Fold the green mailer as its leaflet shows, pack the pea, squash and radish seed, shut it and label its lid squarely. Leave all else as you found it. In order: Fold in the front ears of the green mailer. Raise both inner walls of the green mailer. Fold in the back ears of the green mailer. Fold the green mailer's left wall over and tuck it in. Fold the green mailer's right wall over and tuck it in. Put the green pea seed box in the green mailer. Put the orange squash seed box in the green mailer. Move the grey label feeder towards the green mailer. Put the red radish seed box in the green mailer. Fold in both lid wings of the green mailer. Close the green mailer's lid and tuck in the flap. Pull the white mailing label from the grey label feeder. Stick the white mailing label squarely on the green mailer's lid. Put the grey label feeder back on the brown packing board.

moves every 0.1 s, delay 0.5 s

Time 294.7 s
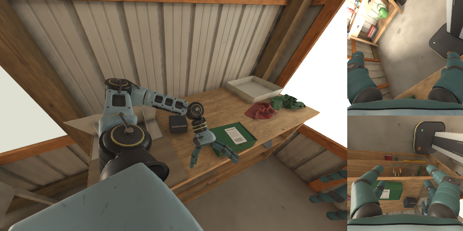C541 R602591275481598505416486448085t519449631i519551631m481551631r481449631e598539197 L536611313531566432417554514112t519582622i519420623m481418621r481581622e444556347 E560542

L484506570510490513500
L480505569510491513500
L476505568510491513500
L473505566510491513500
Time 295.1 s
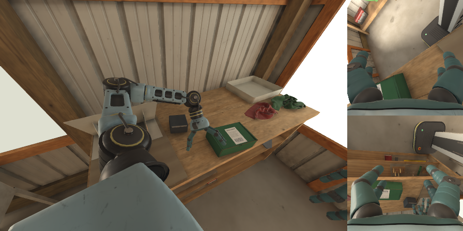C541 R602591275481598505416486448085t519449631i519551631m481551631r481449631e598539197 L533613333528575440410543511112t519579623i519422623m481421623r481579623e445556347 E560542

L469505565510491513500
L466505563510491513500
L463505562510491512500
L462505561510491512500
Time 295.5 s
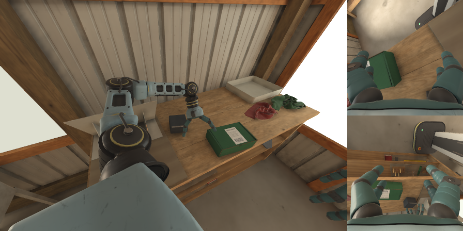C541 R602591275481598505416486448085t519449631i519551631m481551631r481449631e598539197 L527615357523584451404528504112t519578624i519422624m481422624r481578624e448556348 E560542

L461505560510491512500
L462505557509492512500e521501506
L465504552509493511500
L473502540507495508500
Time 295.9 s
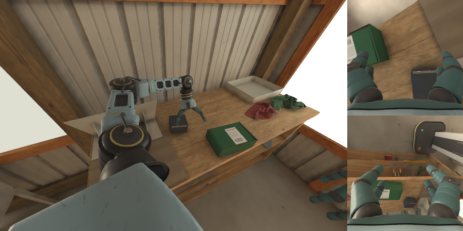C541 R602591275481598505416486448085t519449631i519551631m481551631r481449631e598539196 L519617375516590460401517498112t519578624i519422624m481422624r481578624e451557349 E560542

L482501526505496506500
L490500513
hold
L498499501
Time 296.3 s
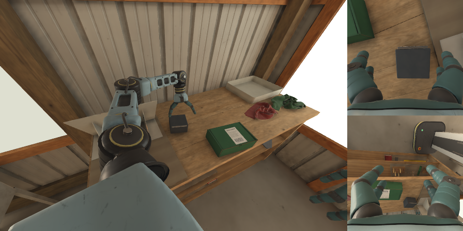C541 R602591275481598505416486448085t519449631i519551631m481551631r481449631e598539196 L507619393509595469401506490112t519578624i519422624m481422624r481578624e456558351 E560542

hold
hold
hold
hold
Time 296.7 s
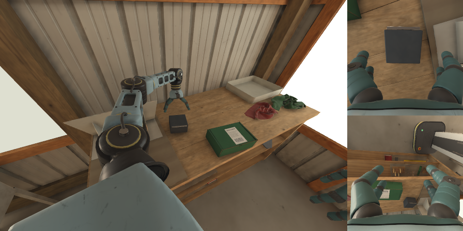C541 R602591275481598505416486448085t519449631i519551631m481551631r481449631e598539196 L501620402504596473401500486112t519578624i519422624m481422624r481578624e459558351 E560542

Le503496501
hold
Le504490502
Re499499502 Le505487501
hold
Re499500501 L499499499501500500500e506485501
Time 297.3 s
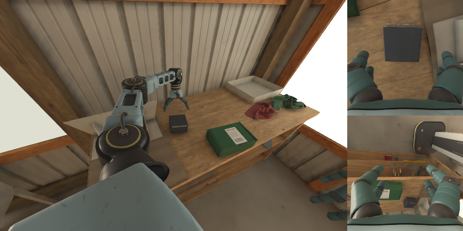C541 R602591275481598505416486448085t519449631i519551631m481551631r481449631e598539196 L501620403504596474401500486112t519578624i519422624m481422624r481578624e459558352 E560542

Le507486501
Le509483501
Le510483501
Le510483500
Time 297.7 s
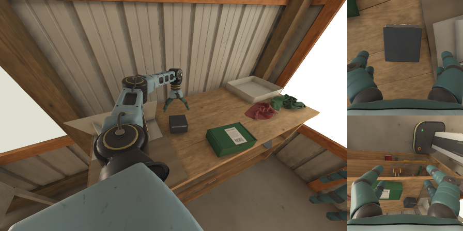C541 R602591275481598505416486448085t519449631i519551631m481551631r481449631e598538196 L501620403504596474401500486112t519578624i519422624m481422624r481578624e460555352 E560542

L498498498
hold
L498498498
hold
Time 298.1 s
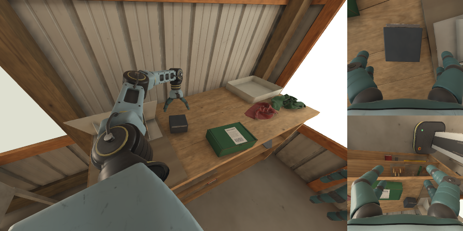C541 R602591275481598505416486448085t519449631i519551631m481551631r481449631e598538196 L501620403504597474401500486112t519578624i519422624m481422624r481578624e461550352 E560542

hold
hold
L503512494
L506524491500501500500
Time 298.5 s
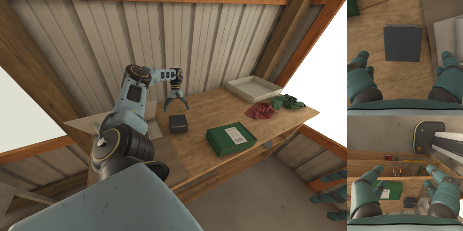C541 R602591275481598505416486448085t519449631i519551631m481551631r481449631e598538196 L501620403504597474401500486112t519578624i519422624m481422624r481578624e462547352 E560542

L508534488e506514502
L508536487501501500500e504515502
L506533488501501500500e501516501
L504529489e502514502
Re500502502 L502525491e502515500
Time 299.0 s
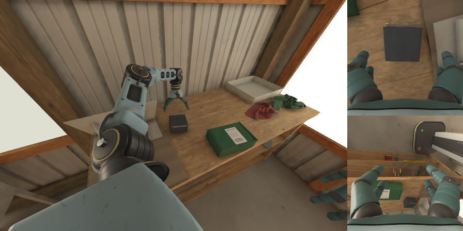C541 R602591275481598505416486448085t519449631i519551631m481551631r481449631e598538196 L502621403504597474401500486112t519578624i519422624m481422624r481578624e463547352 E560542

L501523491e502514500
L501522492e502515500
L500520493e502514500
L500515494e502510500
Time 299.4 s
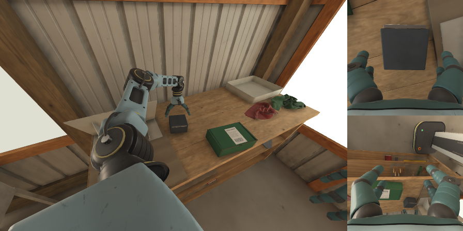C541 R602591275481598505416486448085t519449631i519551631m481551631r481449631e597538196 L504632399503597475401500487112t519578624i519422624m481422624r481578624e464552352 E560542

hold
hold
Lt500494504i500505503m500507504r500494504
Lt500488507i500511507m500513507r500499500
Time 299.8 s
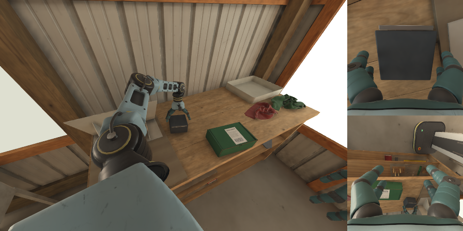C541 R602591275481598505416486448085t519449631i519551631m481551631r481449631e598538196 L505640397503597475401500487112t519578624i519422624m481422624r481578624e464556352 E560542

Lt500488506i500511507m500512506
Lt500500499i500510504m500499499
Lt500493503i500505502m500508504r500491505
Li500504501m500509504r500490505
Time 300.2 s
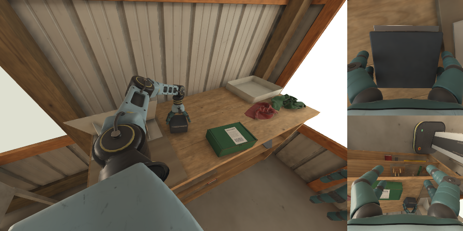C541 R602591275481598505416486448085t519449631i519551631m481551631r481449631e598538196 L505643396503597475401500487112t519576625i519423624m481423625r481578624e464557352 E560542

Lt500492504i500503501
hold
Li500504502m500509504r500494504
hold
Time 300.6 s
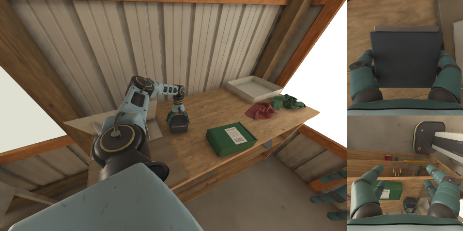C541 R602591275481598505416486448085t519449631i519551631m481551631r481449631e598538197 L505643397503597475401500487112t519572627i519431629m481427627r481576625e464557352 E560542

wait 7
L500499499
L500498499
L500497498
L500496498
hold
L500495498
L500494498m500511504r500493503
L500493498
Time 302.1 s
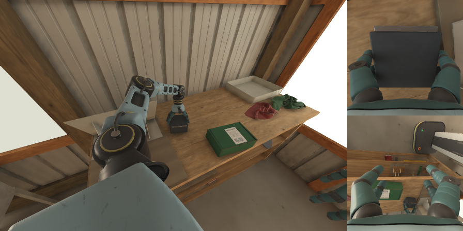C541 R602591275481598505416486448085t519449631i519551631m481551631r481449631e598538197 L505642396503597475401499488112t519571628i519430629m481427627r481576625e464557352 E560542

L500492498t500493503i500504502m500512505r500492503
L500491498t500492503i500506502r500492503
L500490498t500492503i500507502m500512505r500491503
L500490498t500491503i500507502m500512504r500492503
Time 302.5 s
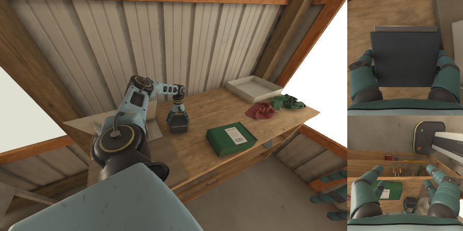C542 R602591275481598505416486448085t519449631i519551631m481551631r481449631e598538196 L505642396503597475401500488112t519570629i519431629m481428627r481575626e463557352 E560542

L500492499
Lt500491503i500508502m500512503r500492503
Lt500490503i500509502m500513503r500491503
Lt500489504i500510503m500513504r500490504
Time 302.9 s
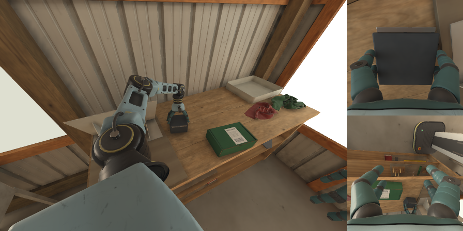C541 R602591275481598505416486448085t519449631i519551631m481551631r481449631e598538196 L505640396503597475401500488112t519568630i519434630m481432629r481571627e462556352 E560542

Lt500488503i500511503m500514504r500488504
Lt500487503i500513503m500516504r500487504
Lt500490503i500510503m500513504r500490503
Lt500497501i500503501m500504501r500497501
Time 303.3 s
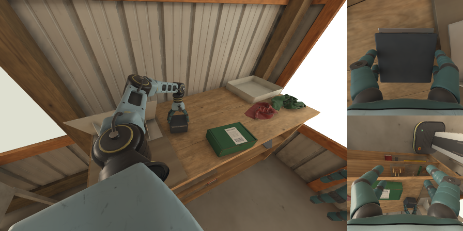C542 R602591275481598505416486448085t519449631i519551631m481551631r481449631e598538196 L505638396503597475401500488112t519566630i519436630m481434630r481569628e462556352 E560542

Lt500502500i500499500m500499500r500502500
Lt500503499i500497500m500497500r500503500
Lt500505498i500495499m500495499r500505499
L499499498t500510494i500488494m500489494r500510495
Lt500508495i500490494m500491494r500506496
Lt500504497m500494496r500503497
Lr500499500
hold
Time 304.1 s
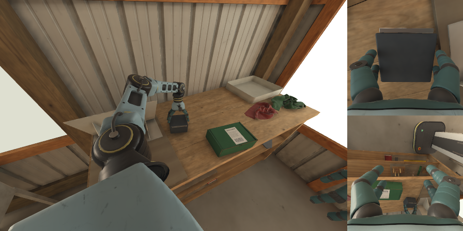C541 R602591275481598505416486448085t519449631i519551631m481551631r481449631e598538196 L505638397503597475401500487112t519569629i519433630m481432630r481572628e462556352 E560542

hold
L500503498
L500506497m500501500
L500509497
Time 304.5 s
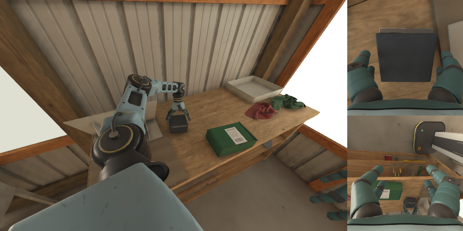C541 R602591275481598505416486448085t519449631i519551631m481551631r481449631e598538196 L505638396503597475401500487112t519577624i519423624m481422624r481578624e461556352 E560542

L499509496
L499507497
L499505497
hold
L500501498
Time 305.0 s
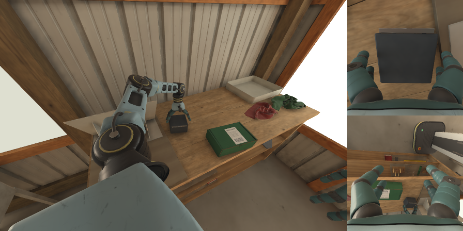C541 R602591275481598505416486448085t519449631i519551631m481551631r481449631e598538196 L505640396503597475401500487112t519577624i519423624m481423624r481577624e462556352 E560542

L500500498
hold
hold
Lt500495504i500506504m500504503r500499501
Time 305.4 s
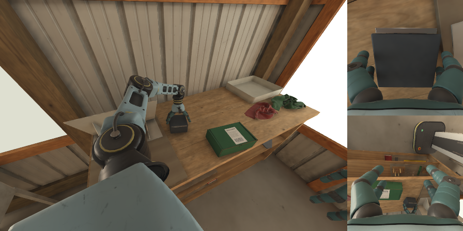C541 R602591275481598505416486448085t519449631i519551631m481551631r481449631e598538196 L505642396503597475401500487112t519577624i519423624m481424624r481577624e462557352 E560542

Lt500489507i500512507m500510507
Lt500488506i500512506m500511506
Lt500498500i500501500m500501500r500496502
Lt500489503i500514504m500517505r500479508
Lt500477506i500533506m500536508r500462510
Lt500468507i500547505m500549507r500451509
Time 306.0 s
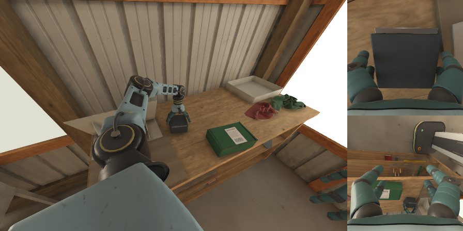C541 R602591275481598505416486448085t519449631i519551631m481551631r481449631e598538196 L505642396503597475401500487112t519575626i519425626m481425626r481578624e463557352 E560542

hold
hold
hold
hold
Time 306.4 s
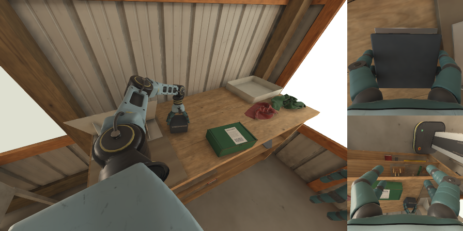C541 R602591275481598505416486448085t519449631i519551631m481551631r481449631e598538197 L505642396503597475401500487112t519570628i519432629m481429628r481574626e463557352 E560542

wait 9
Li500546504r500455508
hold
hold
L500498498
L500496498
L500493498
L500489498
L500485498
L500480498
L500476498t500470506i500545504r500453507
L500475497
L498474497
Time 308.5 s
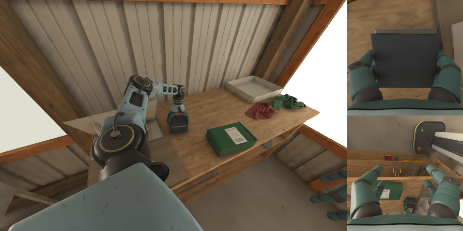C542 R602591275481598505416486448085t519449631i519551631m481551631r481449631e598538196 L505642395503597475401500487112t519568629i519434630m481430628r481572627e462556351 E560542

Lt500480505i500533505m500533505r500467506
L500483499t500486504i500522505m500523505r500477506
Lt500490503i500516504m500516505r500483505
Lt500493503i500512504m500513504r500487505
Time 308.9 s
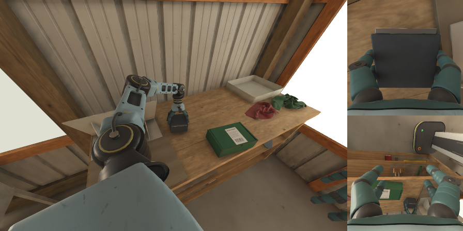C542 R602590274481598505416486448085t519449631i519551631m481551631r481449631e598538195 L505638395503597475401500487112t519565630i519436630m481434630r481567629e459555351 E560542

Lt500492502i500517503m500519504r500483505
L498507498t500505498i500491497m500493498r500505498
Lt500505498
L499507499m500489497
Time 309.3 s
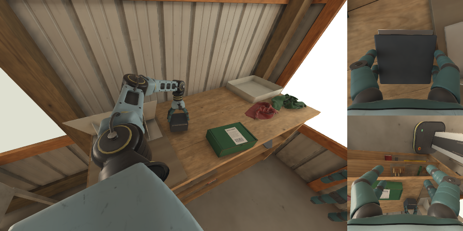C542 R602591274481598505416486448085t519449631i519551631m481551631r481449631e598538195 L505634395503597475401500487104t519561632i519440632m481437631r481565630e459554350 E560542

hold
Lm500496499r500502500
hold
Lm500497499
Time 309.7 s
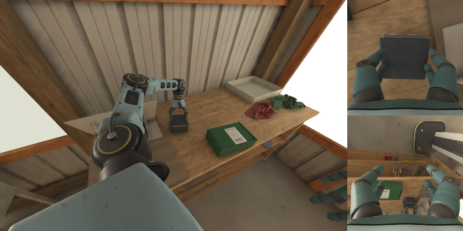C541 R602591275481598505416486448085t519449631i519551631m481551631r481449631e598538197 L505633396503597475401500487096t519559632i519447634m481446633r481556633e459555352 E560542

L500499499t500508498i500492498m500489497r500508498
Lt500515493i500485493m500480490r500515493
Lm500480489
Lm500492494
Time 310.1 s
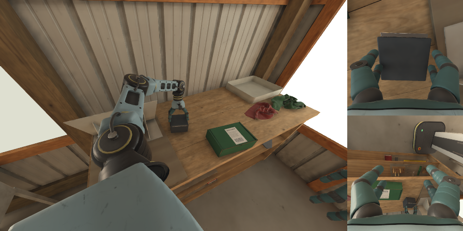C541 R602591275481598505416486448085t519449631i519551631m481551631r481449631e598538197 L505635396503597475401500487107t519562631i519438631m481439631r481562631e459555352 E560542

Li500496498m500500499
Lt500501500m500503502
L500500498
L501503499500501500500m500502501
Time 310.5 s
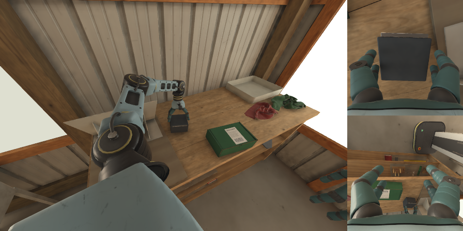C541 R602591275481598505416486448085t519449631i519551631m481551631r481449631e598538196 L505635396503597475401500487112t519574626i519427626m481422624r481574627e459555352 E560542

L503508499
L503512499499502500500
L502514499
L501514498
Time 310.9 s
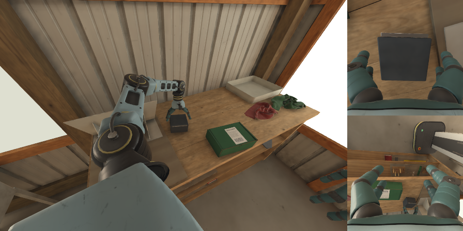C541 R602591275481598505416486448085t519449631i519551631m481551631r481449631e598538196 L505635396503597475401500487112t519577624i519423624m481422624r481577624e459555352 E560542

L500513498
L499510498
L499507499
L499504499
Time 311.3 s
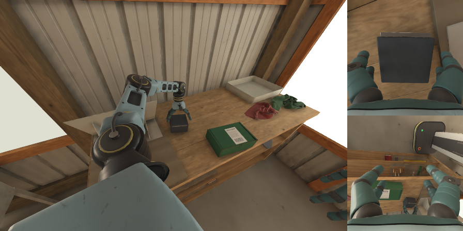C541 R602591275481598505416486448085t519449631i519551631m481551631r481449631e598538196 L506638396503597474401500489112t519577625i519423624m481423624r481577624e462556352 E560542

hold
L500500498
Lt500491505i500508505m500506504
Lt500488507i500512507m500510507
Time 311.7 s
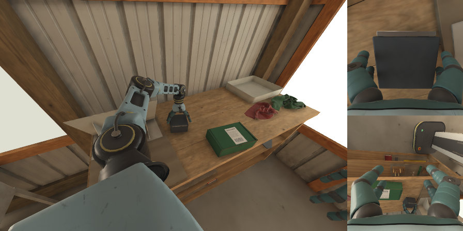C541 R602591275481598505416486448085t519449631i519551631m481551631r481449631e598538196 L506642396503596474401500489112t519577625i519423624m481423624r481577624e464557352 E560542

Lt500488505i500512506m500510506
L500500498t500502499i500511503m500498499
Lt500493503i500507503m500511504r500491505
Li500505502r500491504
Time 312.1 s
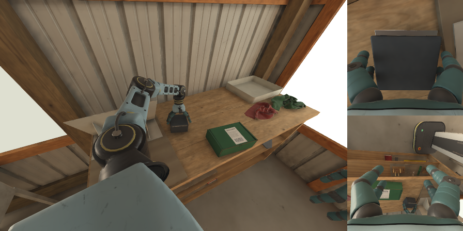C541 R602591275481598505416486448085t519449631i519551631m481551631r481449631e598538196 L506642396503597474401500489112t519575626i519424625m481424625r481578624e464558352 E560542

Lt500491504i500504502m500510504r500492504
Li500505502m500508503
L500501498i500507503m500510504
L500502498
hold
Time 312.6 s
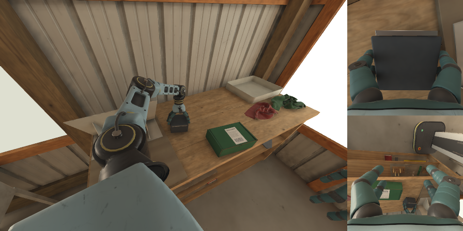C541 R602591275481598505416486448085t519449631i519551631m481551631r481449631e598538197 L506642396503597474401500489112t519571628i519432629m481428628r481576625e464558353 E560542

L500503499
hold
Lt500491503m500511504r500493503
L500504498
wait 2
L499505499
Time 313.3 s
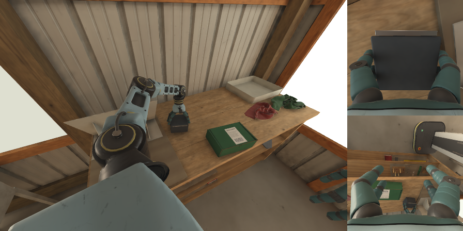C541 R602591275481598505416486448085t519449631i519551631m481551631r481449631e598538197 L506642396503597474401500489112t519571628i519431629m481428627r481576625e465558353 E560542

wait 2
L500506498
hold
L500507498
hold
Li500509503r500491504
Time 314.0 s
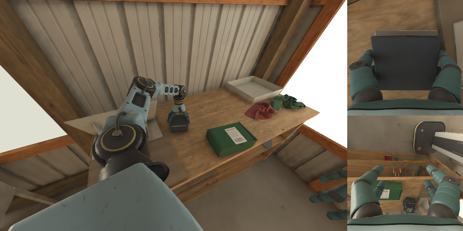C541 R602591275481598505416486448085t519449631i519551631m481551631r481449631e598539198 L506642397503597474401500489112t519571628i519431629m481429627r481576625e465558353 E560542

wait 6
L499506499
hold
hold
L499505499
L499503498
L500501498
L500500498
L500498499
L500497498i500510504m500511505r500491505
L500495498t500491504i500511504m500513505r500489505
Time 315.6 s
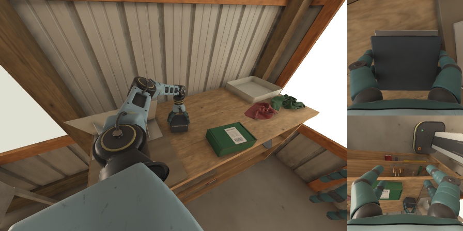C541 R602591275481598505416486448085t519449631i519551631m481551631r481449631e598539198 L506643397503597474401500489112t519571628i519432629m481429627r481575625e465558353 E560542

L500494498
L500492498
L500491498
L500489498t500490504i500513504m500515505r500488505
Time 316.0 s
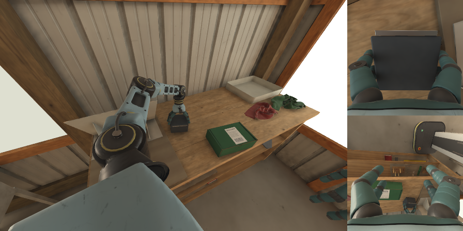C541 R602591275481598505416486448085t519449631i519551631m481551631r481449631e598538197 L506642396503596474401500489112t519571628i519432629m481429627r481575625e465558353 E560542

L500490498t500489504i500513504m500515505r500488505
L499491498t500489504i500514504m500515505r500488505
L499492498t500488504i500515504m500514505r500488505
Lt500488504i500517505m500515505r500487505
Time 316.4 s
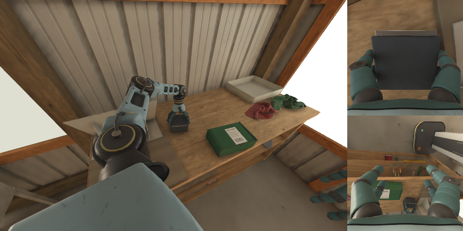C542 R602591275481598505416486448085t519449631i519551631m481551631r481449631e598538196 L506641395503596474401500489112t519570629i519433630m481430628r481574626e463557352 E560542

Lt500487504i500519505m500517505r500486505
Lt500486504i500520505m500519505r500485505
Lt500485504i500522504m500520505r500484505
Lt500484504i500523504m500521505r500482505
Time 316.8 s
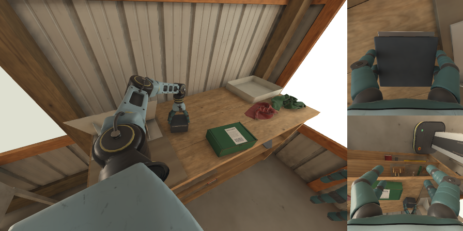C542 R602591274481598505416486448085t519449631i519551631m481551631r481449631e598538196 L506639395503596474401500489112t519568630i519435631m481433630r481571627e463556352 E560542

Lt500483504i500525504m500523505r500481505
L500495498t500489503i500516504m500515504r500488504
L500497498t500498501i500504501m500503501r500498501
L500499499t500502500i500498500m500498500r500502499
Lt500503499i500496499m500496499r500504498
Lt500507496i500492496m500492496r500507496
Lt500509494i500490494m500491494r500512493
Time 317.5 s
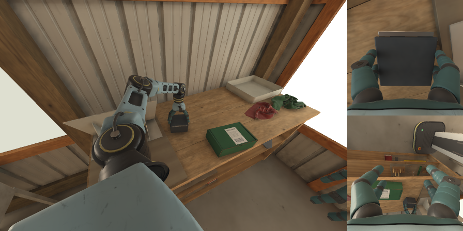C542 R602591274481598505416486448085t519449631i519551631m481551631r481449631e598538195 L506639395503597474401500489112t519567629i519436631m481434630r481570628e462556351 E560542

Lt500505497m500494496r500507496
Li500496497r500501499
Lr500495503
hold
L499499498502500500500t500499500
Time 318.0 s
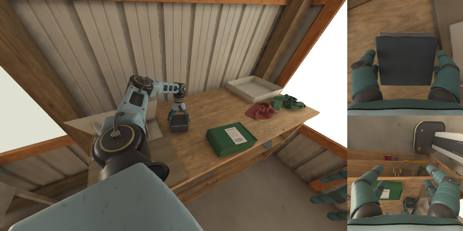C541 R602591275481598505416486448085t519449631i519551631m481551631r481449631e598538197 L506639396503597474401500489112t519575626i519428628m481426627r481578624e463557352 E560542

L499501498505500500500
L499503497509500501500
L499504497510500501500
L500504497510500501500
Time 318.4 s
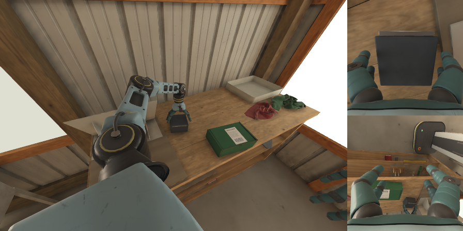C541 R602591275481598505416486448085t519449631i519551631m481551631r481449631e598538196 L506639396503597474401500489112t519577625i519424625m481424625r481577624e463557352 E560542

L500503497509500500500
L500502497507500500500
L500501498505500500500
hold
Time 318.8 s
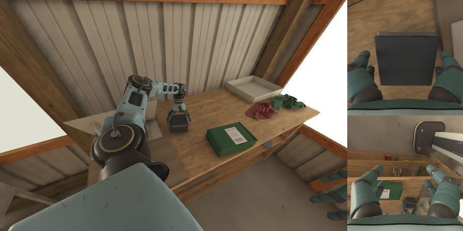C541 R602591275481598505416486448085t519449631i519551631m481551631r481449631e598538196 L506640396502598481401500489112t519576625i519424625m481424625r481576625e460556352 E560542

L500499498
hold
hold
hold
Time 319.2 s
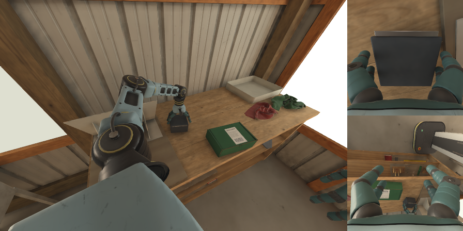C541 R602591275481598505416486448085t519449631i519551631m481551631r481449631e598538196 L506641396501599488401500489112t519576625i519424625m481424625r481576625e456556351 E560542

Lt500494504i500506504m500508505r500493504
Lt500490506i500510506m500512506r500490506
Lt500490505i500510505m500512505r500502499
L500499499t500503498i500510503m500499500
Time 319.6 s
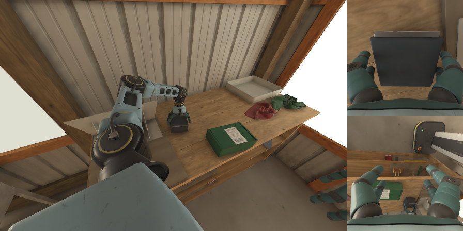C541 R602591275481598505416486448085t519449631i519551631m481551631r481449631e598538196 L506642396501599490401500489112t519576625i519424625m481424625r481576625e456556351 E560542

Lt500494503i500508503m500509504r500489505
Lt500480506i500524506m500528507r500470509
Lt500467508i500541506m500546506r500453509
Lt500466506i500545504m500548504r500453507
Lt500468506i500546504m500548504
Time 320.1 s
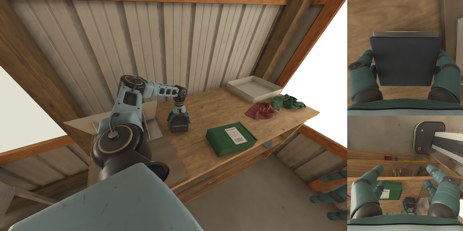C541 R602591275481598505416486448085t519449631i519551631m481551631r481449631e598538197 L506641396501599490401500489112t519572628i519432629m481430628r481575626e456556351 E560542

hold
hold
hold
hold
